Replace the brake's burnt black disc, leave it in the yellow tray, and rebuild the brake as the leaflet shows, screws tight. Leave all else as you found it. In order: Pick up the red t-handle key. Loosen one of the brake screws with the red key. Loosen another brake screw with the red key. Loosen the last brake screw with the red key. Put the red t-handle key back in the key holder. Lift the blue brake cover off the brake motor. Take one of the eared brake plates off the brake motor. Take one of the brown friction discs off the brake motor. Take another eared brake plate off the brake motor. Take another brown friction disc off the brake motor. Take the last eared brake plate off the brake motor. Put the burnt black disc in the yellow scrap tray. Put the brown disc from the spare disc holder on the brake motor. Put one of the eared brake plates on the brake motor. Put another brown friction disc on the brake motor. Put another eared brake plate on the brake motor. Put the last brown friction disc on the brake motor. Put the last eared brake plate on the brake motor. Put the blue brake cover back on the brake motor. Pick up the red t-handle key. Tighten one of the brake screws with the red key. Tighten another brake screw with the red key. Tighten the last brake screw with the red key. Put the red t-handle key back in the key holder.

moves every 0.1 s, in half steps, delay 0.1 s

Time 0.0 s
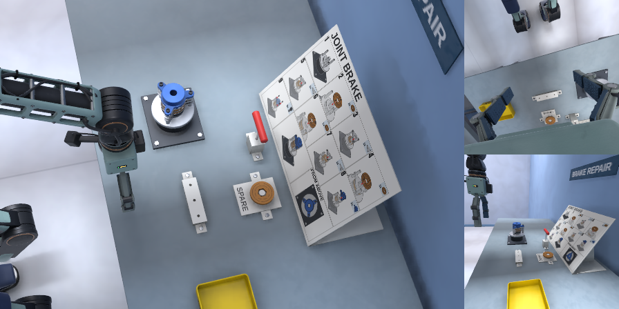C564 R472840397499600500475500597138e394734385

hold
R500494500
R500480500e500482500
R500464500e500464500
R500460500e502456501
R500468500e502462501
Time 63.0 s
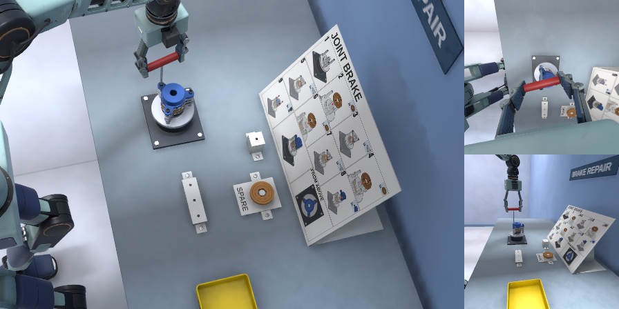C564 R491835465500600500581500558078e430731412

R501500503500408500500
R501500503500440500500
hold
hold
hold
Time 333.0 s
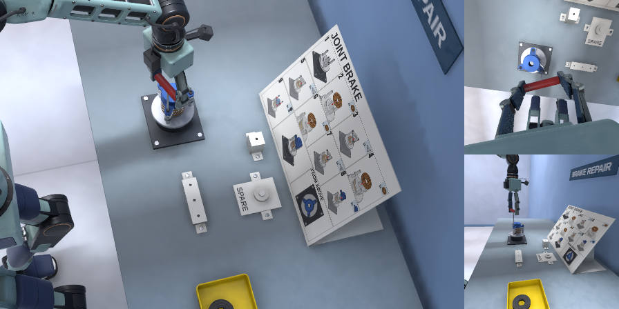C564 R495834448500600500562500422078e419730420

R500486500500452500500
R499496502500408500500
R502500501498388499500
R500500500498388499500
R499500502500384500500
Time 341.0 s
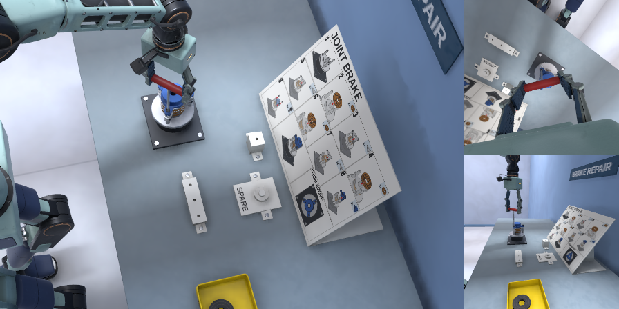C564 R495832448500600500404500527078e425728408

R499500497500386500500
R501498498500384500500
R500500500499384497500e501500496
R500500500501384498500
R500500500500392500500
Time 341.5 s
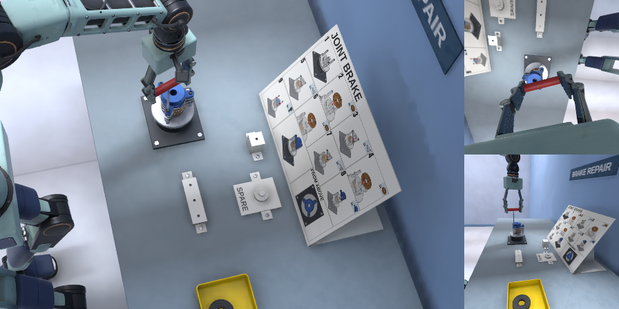C564 R495832448500600500425500434078e426728406

R501502498500434500500
R500506500500478500500
R500510500
R501512498
R501508498500500500500
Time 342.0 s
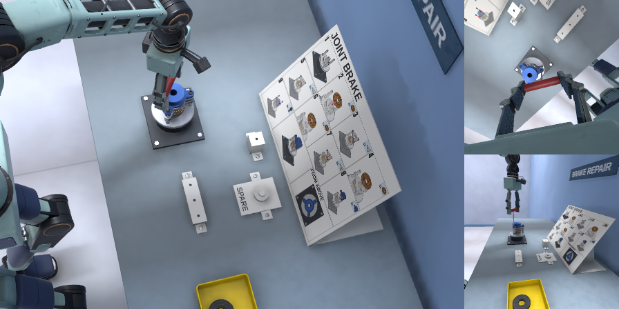C564 R495834448500600500467500406078e428728405

hold
R500500500
hold
R500500500498508499500
R500502500500548500500
R500502500500592500500
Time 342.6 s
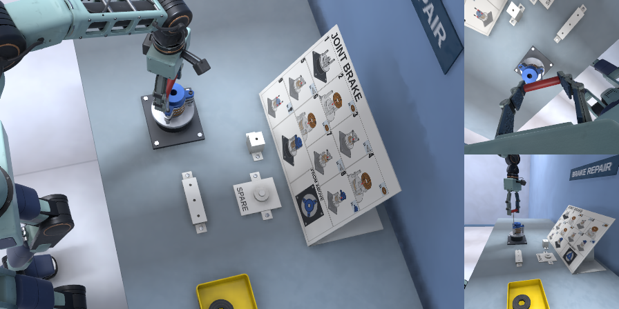C564 R495835448500600500461500408078e428728405

R500502500500614500500
R499502502499616502500
R499502502500618500500
R499502502500614500500
R500502500502614501500
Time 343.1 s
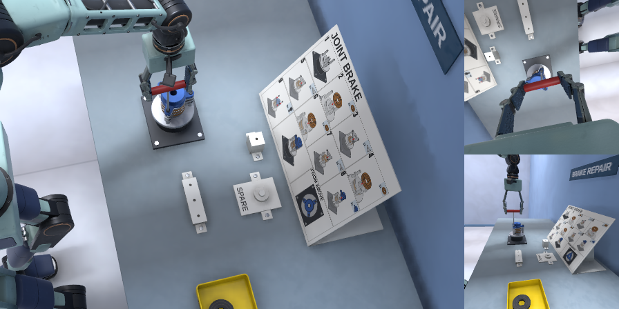C564 R495835448500600499400500491078e426728408

R502502501502614501500
R501502503502618501500
R501502503500618500500e491502518
R502502501502616501500
R502502501502614501500
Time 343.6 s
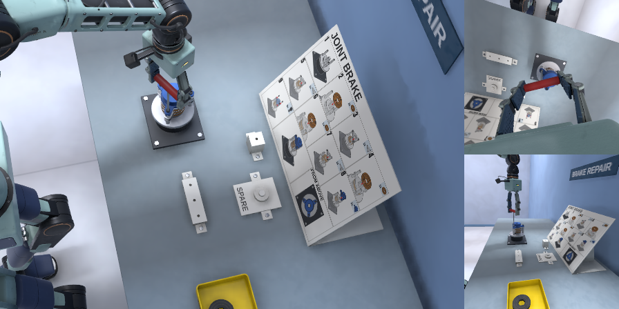C564 R495835448500600500448500585078e424729411

R502502501500614500500
R501502503500618500500
R500502500501616498500
R500502500501616498500
R502502501501614498500
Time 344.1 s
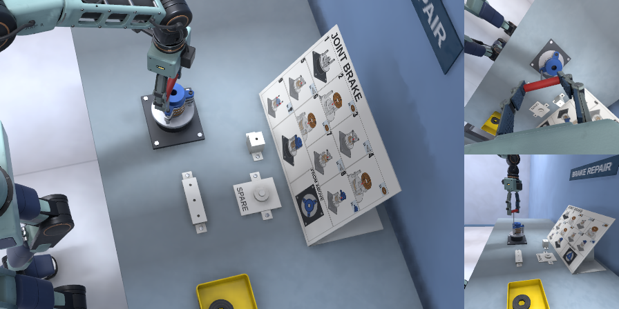C564 R495835448500600500552500585078e422729414

R502502501500616500500
R502502501502618501500
R500502500501614498500e488502521
R500502500501616498500
R500502500501618498500
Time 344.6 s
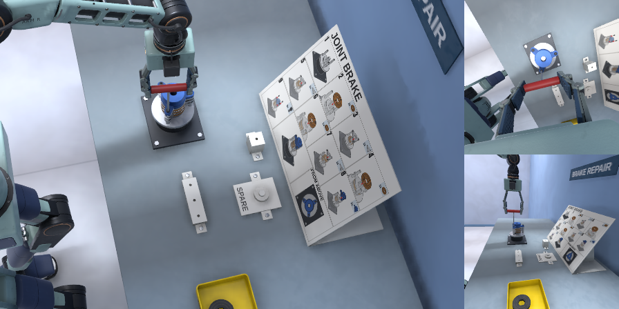C564 R495835448499600500600501503078e421730418

R501502498500616500500
R500502500500608500500
R500502500500566500500
R500502500500522500500
hold
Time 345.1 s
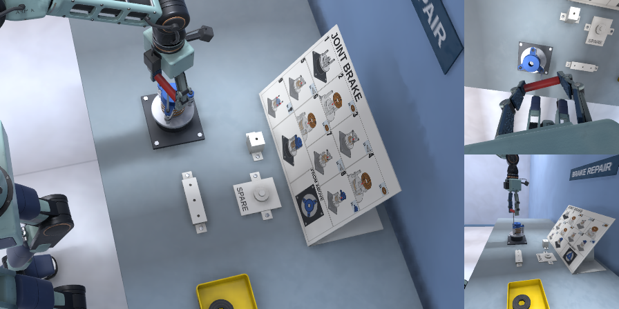C564 R495835448500600500560500420078e418730423

hold
R500494500
R500488500500492500500
R500488500500450500500
R500494500500406500500
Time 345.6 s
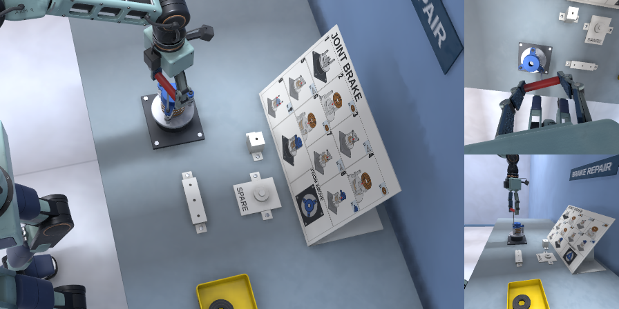C564 R495833448500600500564500423078e418730422

R502500501500386500500
R502500501500386500500
R500500500500384500500
R500500500500386500500
R498500499498386499500
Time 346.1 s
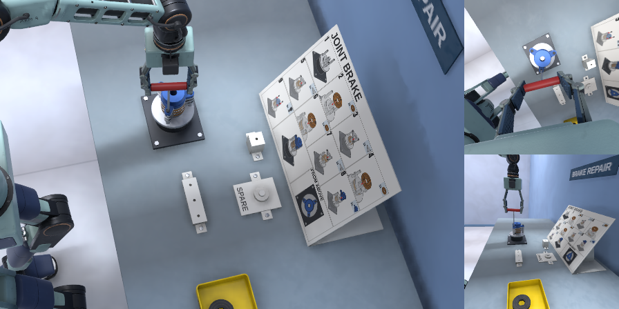C564 R495833448500600500598500519078e421729417

R499498502498384499500
R500498500500386500500e503500491
R500500500500384500500
R498500499500384500500
R498500499498384499500
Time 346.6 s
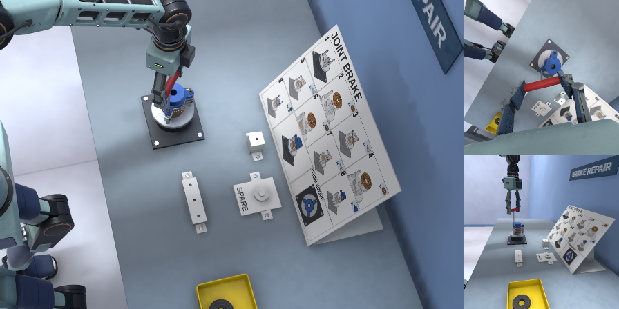C564 R495833449500600500528500596078e422729413

R500500500498382499500
R500500500500384500500
R501498498500384500500
R499498497500384500500
R498500499498384499500
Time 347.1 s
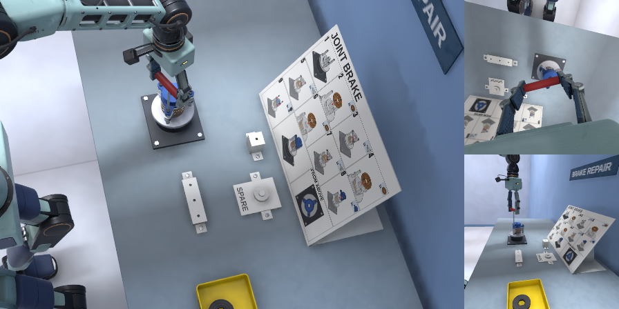C564 R495833448500600500427500568078e424728410

R500500500498384499500
R501500498500382500500
R501500498500384500500
R501500498501384498500e501498496
R500498500499386497500
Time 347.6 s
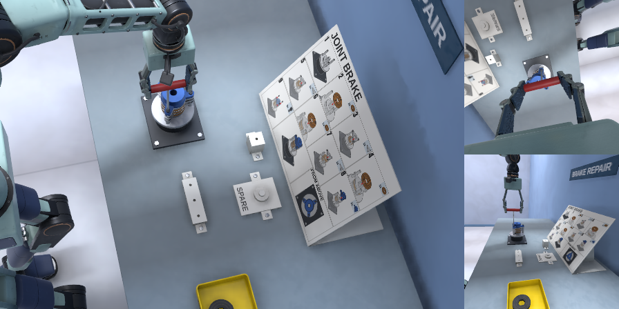C564 R495833448500600500411500455078e426728407

R500498500498382499500
R503500499498392499500
R502504501500432500500
R500506500
R498510499
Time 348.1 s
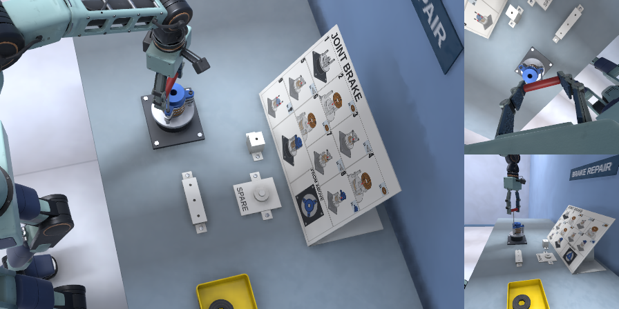C564 R495833448500600500465500406078e427728405

R500510500500500500500
R500506500
hold
R501502498
hold
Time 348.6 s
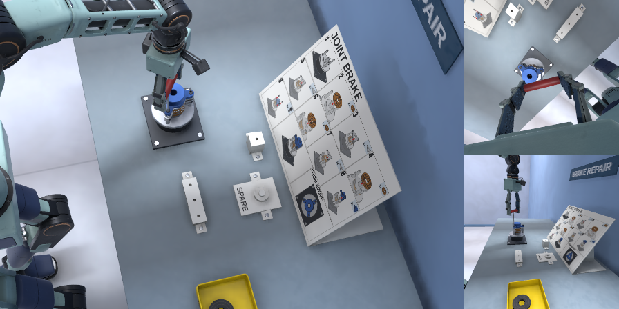C564 R495835448500600500465500406078e428728406

R501502498500508500500
R500502500500548500500
R500502500500592500500
R500502500500612500500
R499502502500616500500
